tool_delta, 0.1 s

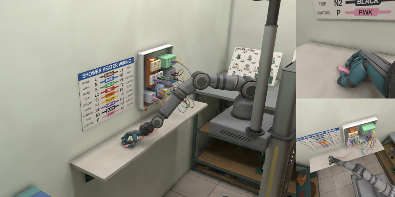R -114 831 1406, -42 73 -54, -79 0 62, 12, tips 14 22 91, 15 57 92, 6 37 62. Base. Camera 835, 0 37 93, 100 -1 0

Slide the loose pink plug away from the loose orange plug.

R496500505500500500501t500500500i500500500m500500500 B500500500
